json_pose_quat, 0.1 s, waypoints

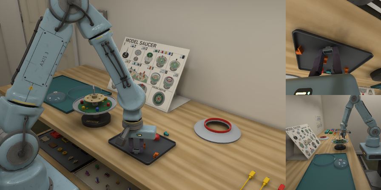R 390 -136 19, 0 0 -100, -56 83 0, 23. Base. Camera -133 -666 552, 67 62 -41, 68 -74 0
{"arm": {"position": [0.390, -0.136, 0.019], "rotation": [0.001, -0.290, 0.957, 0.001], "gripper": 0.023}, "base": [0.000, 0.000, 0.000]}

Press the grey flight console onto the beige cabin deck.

{"arm": {"gripper": 0.000}}
